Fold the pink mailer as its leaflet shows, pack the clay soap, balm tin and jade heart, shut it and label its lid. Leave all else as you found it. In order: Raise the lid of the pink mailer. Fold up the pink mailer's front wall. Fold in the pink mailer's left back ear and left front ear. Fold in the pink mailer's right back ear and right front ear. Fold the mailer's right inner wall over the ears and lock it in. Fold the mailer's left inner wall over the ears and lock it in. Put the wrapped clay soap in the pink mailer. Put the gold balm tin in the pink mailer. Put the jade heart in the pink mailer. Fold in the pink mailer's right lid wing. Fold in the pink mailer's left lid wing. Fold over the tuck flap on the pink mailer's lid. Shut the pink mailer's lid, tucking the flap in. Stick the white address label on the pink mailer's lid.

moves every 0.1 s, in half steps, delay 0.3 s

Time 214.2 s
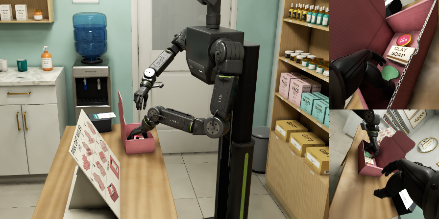C519 R472664730491596475463474411049t513508605i520570605m506570605r492533556l482533550e527585802 L471688664498600499595501469056t513495604i520427605m506426606r491466555l482467549e558646617

hold
hold
R489502494494512492500t500502500i500496500m500497500 L503508499501500496500t500502500i500498500m500498499
R475504492488522484500t500508500i500491500m500491500e487516496 L503518499502500494500
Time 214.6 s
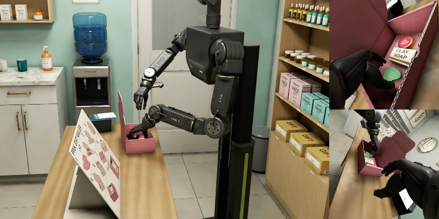C519 R472664730491596475463474411049t513508605i520570605m506570605r492533556l482533550e527585802 L471686664497600499595503469056t513495604i520427605m506426606r492466555l482467550e558646617

R464506488485532476500t499511500i500495500m500493500e479522493 L500524500502500494500
R460506487483536474500t499505500i500495500m500495500e475520492 L500524500
R461506485481536473500t500504500i500496500m500496500e471518491 L503516499
R461506485481536475500t500503499i500497500m500498500 L503508499
R461506485481536475500t501512497i499494499m500494498r500500498l500500498
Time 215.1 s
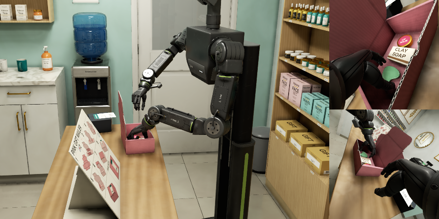C519 R468665729496595470450473418035t513516605i520563605m505563605r492533556l482533550e524588801 L471689664500600500595500469060t512497604i520425606m506425605r492466555l482467550e557647617

R460508487483536475500t500502500i500499500m500499500r499500500l500500499 L503500499
R460508487483536474500t500498500
R460508487483536474500r500500501l500500501
R460508487481536473500
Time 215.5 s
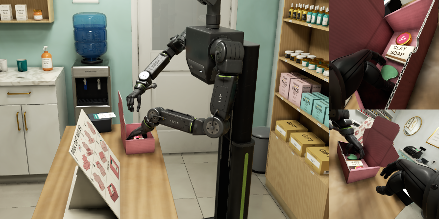C519 R461666726504592460430474433023t513523603i520558605m505558604r492533555l482533549e519590799 L471691664500600500595500469060t512497604i520425606m506425605r492466555l482467550e557646617

R463508486481536475500
R463508486481538475500
R461506483483536475500
R459506470486530479500
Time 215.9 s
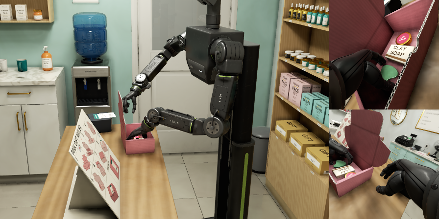C519 R454668724509586450415480451028t513519604i520559605m505559605r492533556l482533550e515593797 L471691664500600500595500469060t512497604i520425606m506425605r492466555l482467550e557646617

R460504454490522484500
R475500435
R494498429
R505496447
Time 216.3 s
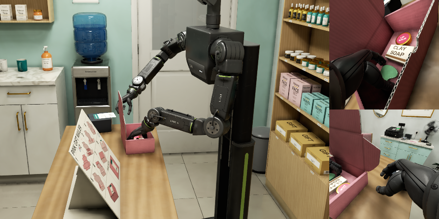C519 R448669720510579440405489470028t513519604i520559605m505559605r492533556l482533550e508595794 L471691664500600500595500469060t512497604i520425606m506425605r492466555l482467550e557646617

hold
hold
hold
hold
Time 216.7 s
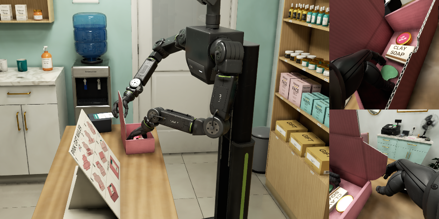C519 R446669710509578439404491474028t513519604i520559605m505559605r492533556l482533550e499593791 L471691664500600500595500469060t512497604i520425606m506425605r492466555l482467550e557646617

hold
L503502499
L503508499
L503512499
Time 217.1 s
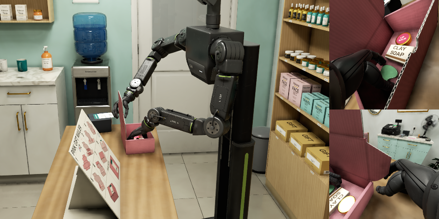C519 R446669709509578439404491474028t513519604i520559605m505559605r492533556l482533550e499593791 L471691664500600500595500469060t512497604i520425606m506425605r492466555l482467550e557646617

L503516499
R503500499 L503520499
L503524497m499499501
L503526497
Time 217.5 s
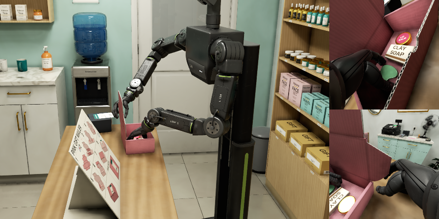C519 R446669709509579439404491474028t513519604i520559605m505559605r492533556l482533550e499593791 L471691664500600500595500469060t512498604i520425605m506425605r492466555l482467550e557646618

Lt501498501
Li501498500
Lm500498501
hold
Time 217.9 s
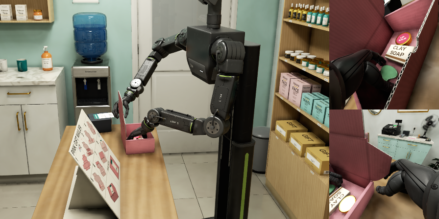C519 R446669709509578439404491474028t513519604i520559605m505559605r492533556l482533550e499593790 L471691665500600500595500469060t512498604i519426605m505426605r492466555l482467550e557646618

Lt502497501i501497500
Lm500497502
hold
Lt502496500
Lt502499500m500498501
R501500498 Lt501494500i500503500m500501500r500500499l500500499
R515500501499494504500 Lt501489500i499507500m500504500r500500497l500500498
R529500501497486510500
R539502502494480513500 Lt501491501i500505501m500502501l501500498
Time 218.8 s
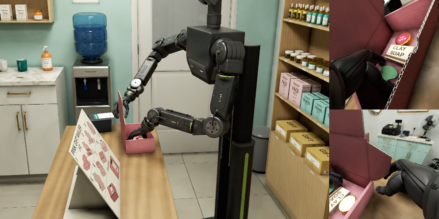C519 R447669709509578439404491474028t513519604i520559605m505559605r492533556l482533550e499593790 L471691665500600500595500469062t512499604i520423605m505426604r492466555l482467550e556646618

R542502507495476515500 Lt501493501i500504501m500501501r500500498l500500498
R541504511494474517500 Lt501494501i500503500m500500501r500500498
R536504512495470522500 Lt501495501
R535502507493468527500i500495499 L506526496
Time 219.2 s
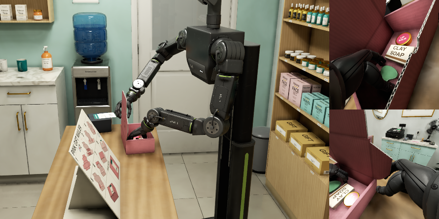C519 R452669709511577437408484465029t513519604i520562606m505559605r492533556l482533550e508600792 L470691665500600500595500469062t512499604i520424606m505426605r492466552l482467547e557646618

R534498498492468531500i500493499 Lt501495501m500499501r500500501
R532494487491470535500 Lt502495501i499501501l500500501
R529492476492472537500i500492499 Lr500500502
R524490466493478540500
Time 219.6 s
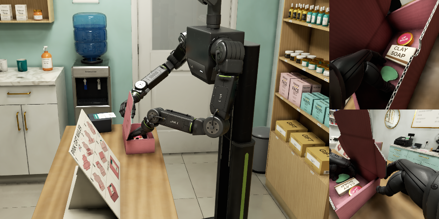C519 R457669711511577437418471451030t513519604i520564606m505559605r492533556l482533550e524612790 L471692665500600500595501468062t510501604i521425605m506427604r492466551l482467547e557646618

R518488457495486541500i501494499 Lt503493501i499502500m500499501
R510490451497498541500 Lt503490501i499503500m500501501r500499499l501500499
R502490448500512540500i501500500e546542462 Lt503488500i499504500m500502500r500500498l501499498
R496494448502522539500e550542457
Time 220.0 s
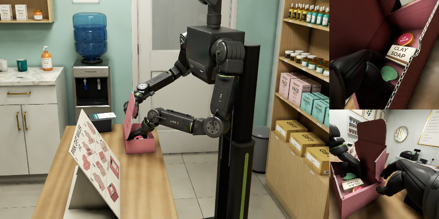C519 R461668708502576435433453442026t513518604i519556605m505559605r492533556l482533550e533620785 L471691665499600500595501468062t510500604i521425606m506427605r492466553l482467547e557646618

R491494449503526537500i501504501e550544449 Lr500500498l500500498
R485498449503530535500i501505501e551548439 Lt503490501i499503500m500501501r500500498l500500498
R482500450505532531500i500504501m500503501 Lt503493501m500501501r500499498
R479504453508536528500 Lt503494501i499502500m500500501r500499500l500500501
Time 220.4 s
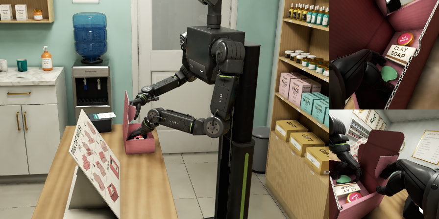C519 R461667701480575437440440448025t513519604i520555605m505557605r492533556l482533550e541627778 L471692665499600500595501468062t510500604i521424605m505426604r492466551l482466546e557646618

R476506457508538526500m501504501 L502528494t503495501r500500501
R473510460508540521500m501504501 Lm500499501r500500502l500500502
R471512461507538517500m501504501 Lt503496501r500501502l500500502
R469512465509536511500m501504501 Li499501501r500500502
